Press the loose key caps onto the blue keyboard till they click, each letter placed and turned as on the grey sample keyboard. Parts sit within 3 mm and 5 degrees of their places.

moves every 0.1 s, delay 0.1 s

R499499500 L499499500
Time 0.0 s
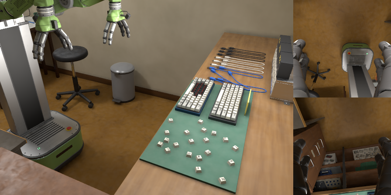C531 R401589490500600500556500583126t518426647i518574647m482574647r482426647e336554521 L459596560500600500444500417126t518574647i518426647m482426647r482574647e394553597

R499497501 L499497501
R499492501e501493499 L499492501e501493499
R498485500e501486499 L499485501e501486499
R498478500e501480499 L498478500e501480499
R498474501e502476499 L498474500e501477499
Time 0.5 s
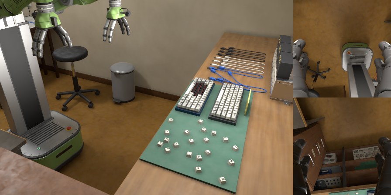C531 R401584490500600500557500582126t518426647i518574647m482574647r482426647e336550521 L460592560500600500444500417126t518574647i518426647m482426647r482574647e394550597

R499473501e502474499 L498473500e502475499
R499474500e502475499 L499474501e502475499
R499477500e502478499 L499477501e501477499
R499478500e502479499 L499478500e501478499
R499479501e501480499 L499479500e501479499
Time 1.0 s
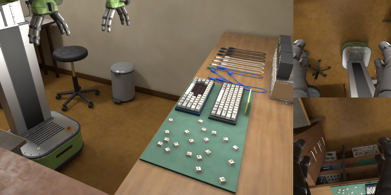C531 R401571490500600500557500582126t518426647i518574647m482574647r482426647e336538521 L459579560500600500444500417126t518574647i518426647m482426647r482574647e394537597

R499478501e501479499 L499477500e502479499
R498478501e501479499 L499477501e502479499
R498478500e501479499 L499478501e501479499
R499479500e502479499 L499479501e501479499
R499481500e502482499 L498481500e501481499
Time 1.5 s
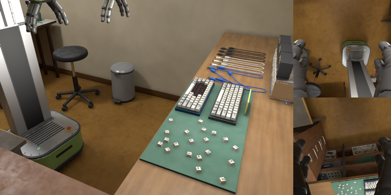C531 R401560490500600500557500583126t518426647i518574647m482574647r482426647e336526521 L460568560500600500444500417126t518574647i518426647m482426647r482574647e394526597

R499487501e501488500 L498487500e500486500
Re501495500 Le501493500
hold
hold
R499499500
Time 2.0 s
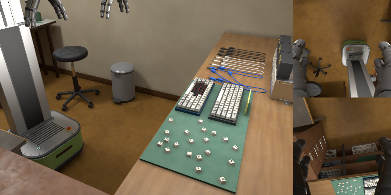C531 R401556490500600500556500583126t518426647i518574647m482574647r482426647e336521521 L459564560500600500444500417126t518574647i518426647m482426647r482574647e394520597

hold
hold
L499499501
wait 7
R497505502500499499500t500504500i500496500m500496500r500504500 L502499511500497500500
R495512503499497499500t500509500i500491500m500491500r500509500e499506500 L506499523500494500500e504508508
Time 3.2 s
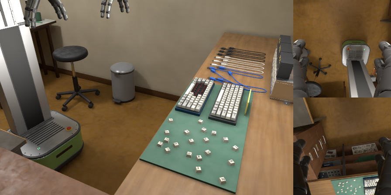C531 R401556490500600500557500583126t518426647i518574647m482574647r482426647e336521521 L460564560500600500444500417126t518574647i518426647m482426647r482574647e394520597

R493520505499497499500t500512500i500488500m500488500r500512500 L509499537500491500500
R492524507499497499500t500510500i500489500m500489500r500511500e495513503 L510499547500490500500e504510518
R490528508500497499500t500507500i500489500m500489500r500511500 L509499552500488500500e502507520
R490528507500497499500t500506500i500489500m500489500r500511500 L507500551500488500500
R490529506500497499500t500505500i500489500m500489500r500511500 L505500550501488500500
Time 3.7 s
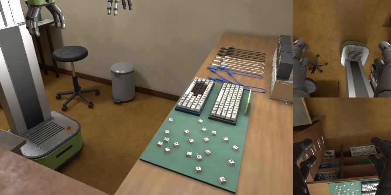C531 R398566492501600499552500585103t518440647i518559647m482559647r482441647e331528524 L464564579500600499457499410126t518574647i518426647m482426647r482574647e395524606

R491527506499496499500t500506500i500489500m500489500r500511500 L503499550501488500500
R491528506499496499500t500507500i500489496m500489496r500511496 L500500550501488500500
R491528506499497499500t500508500i500489492m500489492r500511492e493533504 L498499550501488500500e498499510
R491528506500497499500t500509499i500488486m500488486r500512486e493533504 L496499549501488500500e496506517
R491528507500497499500t500509496i500489487m500489487r500511487e496517502 L494499548500488500500e497510517
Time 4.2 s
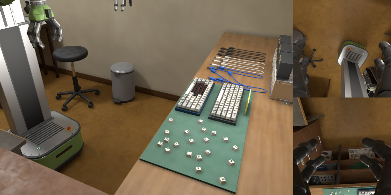C531 R394581496503600498547500588076t518450647i518541644m482541644r482459644e325542527 L466564606500600500478500402126t518574647i518426647m482426647r482574647e393524616

R491527506500497499500t500509493i500489491m500489491r500511491e494504503 L492500546500488500500e497511516
R491524506499497499500t500509490i500490496m500490496r500510496 L491499543501489500500e496507514
R492519505499497498500t500512487i500490499m500490499r500510499e492523504 L492500532501492500500e498502507
R494513503499497499500t500511490i500495499m500495499r500505499 L494500521501494500500e498502506
R498506500500498499500t500508494i500495500m500495500r500505500 L497499510e500501503
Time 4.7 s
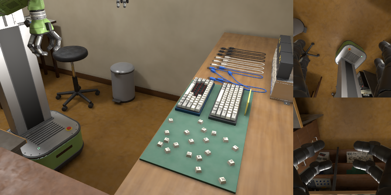C531 R390595499504600498542500591044t518465636i518525631m482525631r482475631e319551530 L463564628500600499497499400126t518574647i518426647m482426647r482574647e390529624

R499502500t500506498i500495500m500495500r500505500 Le500501501
Rt500505500
Rt500505500 L498499499500500500500
Rt500506500
Rt500505500
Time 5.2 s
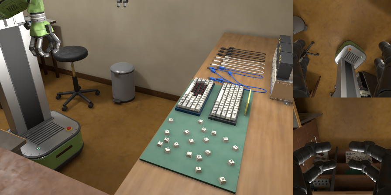C531 R390596499505600498540500592026t518476631i518518631m482518631r482482631e319554530 L462564630500600500500500400126t518574647i518426647m482426647r482574647e390529625

Rt500501499i500498499m500498499r500502499
Rt500503498i500493497m500493497r500507497
R498500499t500501500i500501500m500501500r500499500
Rt500502501i500502501m500502501r500498501
R497499500
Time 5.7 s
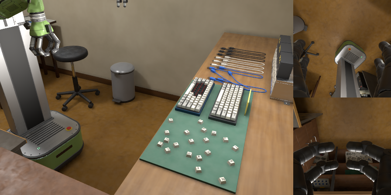C531 R390596499505600498540500592017t518482629i518514629m482514629r482486629e319554530 L462564630500600500500500400126t518574647i518426647m482426647r482574647e390529625

hold
hold
hold
B502500501
B505499502
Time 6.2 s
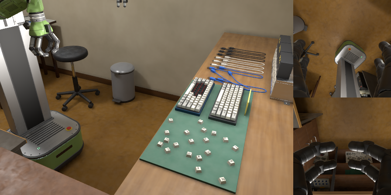C531 R390596499505600498540500592020t518482631i518518631m482518631r482482631e318554530 L462564630500600500500500400126t518574647i518426647m482426647r482574647e390529625

B510498504
B516497505
B521496507
R501501498 B526495509
B530494511
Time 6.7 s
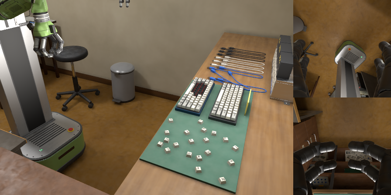C531 R397596495505600498539500592020t518482631i518518631m482518631r482482631e324554526 L467564628500600500502500400126t518574647i518426647m482426647r482574647e394529621

B535493513
B539492514
B543492516
B546491517
B550491518
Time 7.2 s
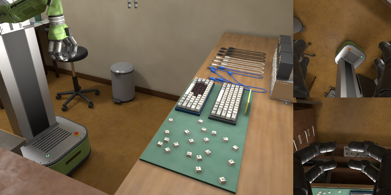C531 R416596486505600498534500594020t518482631i518518631m482518631r482482631e340554513 L479564622500600500507500400126t518574647i518426647m482426647r482574647e406529612

B553490519
B556490520
B557489521
B559489522
B561489523
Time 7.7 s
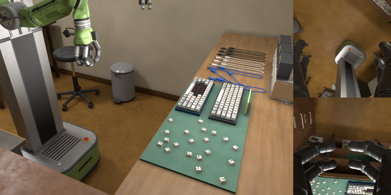C531 R444596474505600499527500596020t518482631i518518631m482518631r482482631e366554496 L497564614500600500514500401126t518574647i518426647m482426647r482574647e425529599

B563489523
B563489522
B563488522
B563488523
B562488523
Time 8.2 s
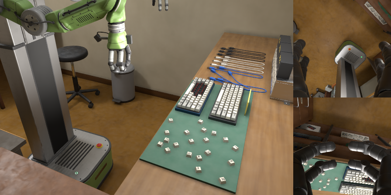C531 R478596463505600499519500598020t518482631i518518631m482518631r482482631e398554479 L519564607500600500522500402126t518574647i518426647m482426647r482574647e448529586

B561489522
B559489521
B557490521
B555490520
B553490519
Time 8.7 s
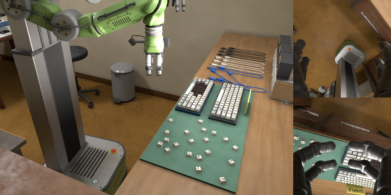C531 R510596455505600500511500599020t518482631i518518631m482518631r482482631e429554464 L540564601500600500530500405126t518574647i518426647m482426647r482574647e471529576

B549491518
B546492517
B542492516
B538492514
B534493512
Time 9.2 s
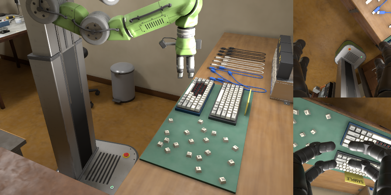C531 R536596450505600500505500600020t518482631i518518631m482518631r482482631e456554455 L557564599500600500536500407126t518574647i518426647m482426647r482574647e490529568

B529495510
L498499500 B525496509
B520496507
B515497506
B509498504
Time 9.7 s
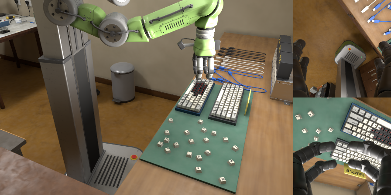C531 R550596448505600500502500600020t518482631i518518631m482518631r482482631e471554450 L566564598500600500539500408126t518574647i518426647m482426647r482574647e501529565

hold
hold
hold
hold
hold
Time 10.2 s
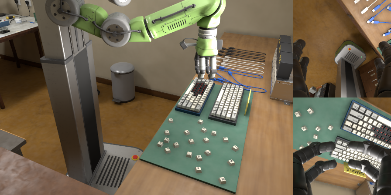C531 R551596448506600500501500600020t518482631i518518631m482518631r482482631e474554449 L566564598500600500539500408126t518574647i518426647m482426647r482574647e503529564

hold
hold
hold
hold
R504503498500498500500
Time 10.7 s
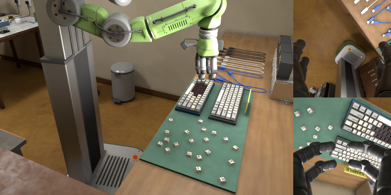C531 R552596448505600500501500600020t518482631i518518631m482518631r482482631e474554449 L567564598500600500539500408126t518574647i518426647m482426647r482574647e503529564

R509508495500497500500
R509516491500496500500e507501498
R504523489500496500500
R494528488500496499500
R484530488500496499500
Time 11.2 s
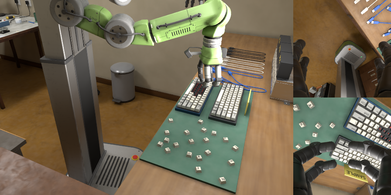C531 R555604445504600500495500600020t518482631i518518631m482518631r482482631e476554448 L567564598500600500539500408126t518574647i518426647m482426647r482574647e503529564

R474532489500496499500
R469532491500496499500
R466534493500496500500
R464535494500496500500
R463537495500496500500
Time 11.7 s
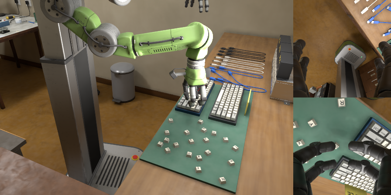C531 R541621440505600501488500599020t518482631i518518631m482518631r482482631e463562448 L567564598500600500539500408126t518574647i518426647m482426647r482574647e503529564

R464536497500496500500
R471529499500497500500
R480521500500497500500
R490511500
hold
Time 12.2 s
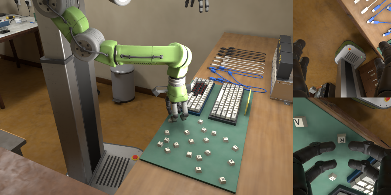C531 R527636440505600501482499598020t518482631i518518631m482518631r482482631e448567450 L567564598500600500539500408126t518574647i518426647m482426647r482574647e503529564

R499500499
hold
R499501499t500503500i500497500m500497500r500503500
R500505500500499499500t500505500i500495500m500495500r500505500
R500510499t500505500i500495500m500495500r500505500
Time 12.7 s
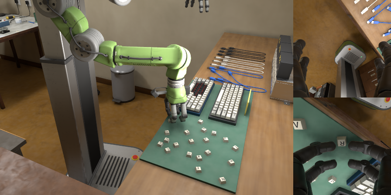C531 R527637439505600501481500598017t518484631i518517631m482517631r482483631e448567450 L567564598500600500539500408126t518574647i518426647m482426647r482574647e503529564

R499508499t500504500i500495500m500495500r500505500
R499503499500500500500t500503500i500495500m500495500r500505500
Rt500498500i500499500m500495500r500505500
Rm500495500r500505500
Rm500495500r500505500
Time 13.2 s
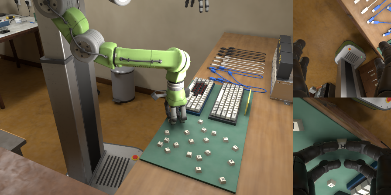C531 R527640439505600501480500598010t518487631i518513631m482509631r482491631e448568450 L567564598500600500539500408126t518574647i518426647m482426647r482574647e503529564

Rt500501499i500498499m500499499r500501499
Rt500504499i500495498m500497498r500503498
Rm500497497r500503497
R499500500t500504499i500495498
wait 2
R499500500
R499497500
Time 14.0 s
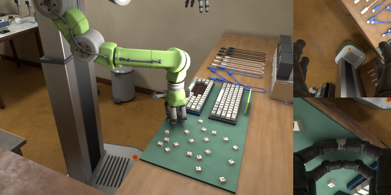C531 R527640439505600501480500598010t518487631i518512631m482506629r482494629e448568450 L567564598500600500539500408126t518574647i518426647m482426647r482574647e503529564

R499494500
R499492499
R499492500
hold
hold
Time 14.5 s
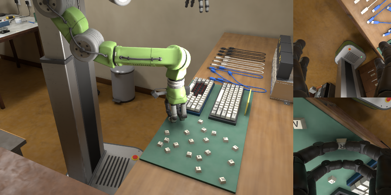C531 R527637439505600501481500598009t518487631i518512631m482506629r482494629e448567450 L567564598500600500539500408126t518574647i518426647m482426647r482574647e503529564

hold
R507486508500505500500
R516475518500510500500
R526478530500512499500
R531491539500513499500
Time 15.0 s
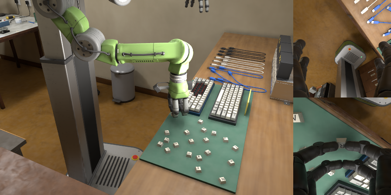C531 R530632443506600501487500599009t518487631i518512631m482506629r482494629e450566449 L567564598500600500539500408126t518574647i518426647m482426647r482574647e503529564

R534498544500513500500
R535499544501512500500
R535498544501512499500
R534497544501513498500
R533497545501513498500
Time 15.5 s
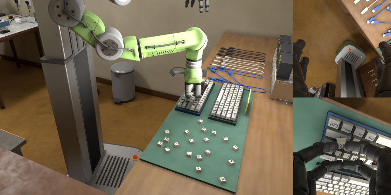C531 R548629465506600499510501600009t518487631i518512631m482506629r482494629e468567452 L567564598500600500539500408126t518574647i518426647m482426647r482574647e503529564

R533498545501512499500
R532499543501512499500
R530499539500513499500
R523501529500513498500t500502499i500497499m500496499r500504499
R515503519501512498500
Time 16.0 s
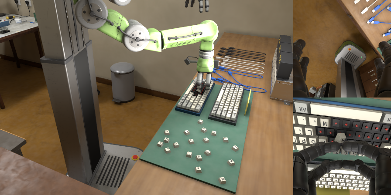C531 R565629487506600496532501595002t518490630i518508629m482506629r482494629e488562463 L567564598500600500539500408126t518574647i518426647m482426647r482574647e503529564

R506507509501507499500t500504501i500497502m500498501r500502501
R501507502
R499505499t500504501
Rt500500499i500499499
R499500499t500502498i500496497m500495497r500505497
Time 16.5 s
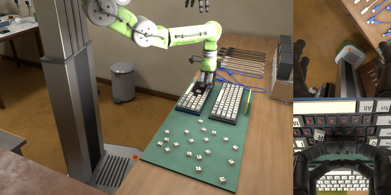C531 R569632493507600496542501591000t518493631i518506631m482507631r482493631e493560467 L567564598500600500539500408126t518574647i518426647m482426647r482574647e503529564

hold
Ri500496498
R499499499500499500500t500502499
R498496499500493500500t500499500i500500499m500499499r500501499
R497492499500485500500t500494500i500507500m500506499r500494499
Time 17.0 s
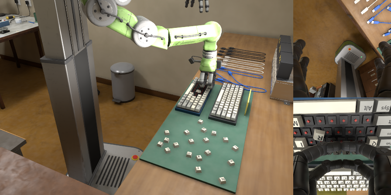C531 R569632493507600496542501591000t518493630i518505630m482506631r482494631e493560467 L567564598500600500539500408126t518574647i518426647m482426647r482574647e503529564

R496492498500480500500t500490501i500512501m500512500r500488500
R496493498500479501500t500491500i500511501
R495496497500480501500
R495496497501480500500
R493498497501480500500
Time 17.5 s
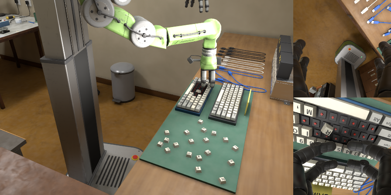C531 R568629492507600498511501599018t518483631i518516631m482517631r482483631e491560465 L567564598500600500539500408126t518574647i518426647m482426647r482574647e503529564

R494498498500480501500
R493499497500480501500
R494499497500480501500
R493501497500480500500
R493502497500479500500
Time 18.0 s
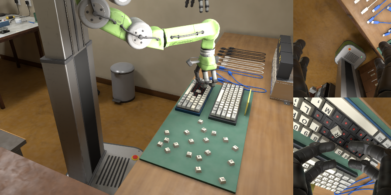C531 R565629491506600502474500597019t518482630i518517631m482518631r482482631e489561464 L567564598500600500539500408126t518574647i518426647m482426647r482574647e503529564

R492504496500479500500
R493504497500480501500
R494505498499480501500
R495506499499481500500
R496504500500487500500
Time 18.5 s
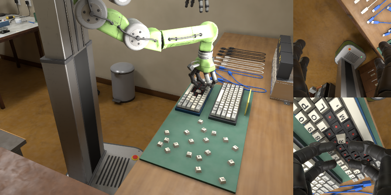C531 R562631490504600503441500581019t518482630i518517631m482518631r482482631e487561462 L567564598500600500539500408126t518574647i518426647m482426647r482574647e503529564

hold
R499499499
hold
Rt500504501i500497500m500497500r500503500
R499503499t500506501i500495500m500495500r500505500
R499507499t500506500i500495500m500495500r500505500
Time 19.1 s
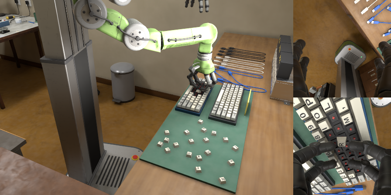C531 R561632490504600504432500573019t518483631i518517631m482518631r482482631e486562462 L567564598500600500539500408126t518574647i518426647m482426647r482574647e503529564

R499506499t500504500i500495500m500495500r500505500
R499502499t500503500i500494500m500495500r500505500
Rt500498500i500499500m500495500r500505500
R498501499t500498499m500495500r500505500
Rm500494500r500506500
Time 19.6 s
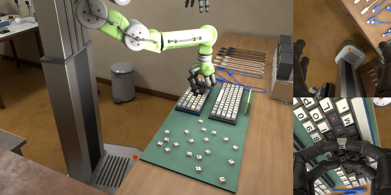C531 R561634490504600504432500573010t518487632i518513632m482510631r482490631e487562462 L567564598500600500539500408126t518574647i518426647m482426647r482574647e503529564

Rt500502499i500497499m500499499r500501499
Rt500504498i500494497m500497497r500503497
hold
Rt500504498i500493497m500497498r500503498
hold
